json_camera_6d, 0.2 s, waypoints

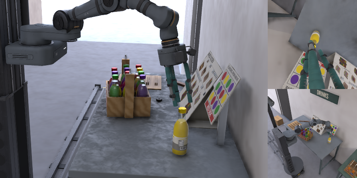R 171 40 1343, 20 97 17, -94 14 32, 50. Base. Camera 660, 3 -95 -31
{"arm": {"position": [0.171, 0.040, 1.343], "rotation": [-0.290, 0.223, -0.931, -0.936, 0.135, 0.324], "gripper": 0.050}, "base": [0.000, 0.000, 0.000]}

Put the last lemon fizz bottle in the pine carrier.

{"arm": {"position": [0.171, 0.040, 1.343], "rotation": [-0.290, 0.223, -0.930, -0.936, 0.136, 0.325], "gripper": 0.050}, "base": [0.000, 0.000, 0.000]}
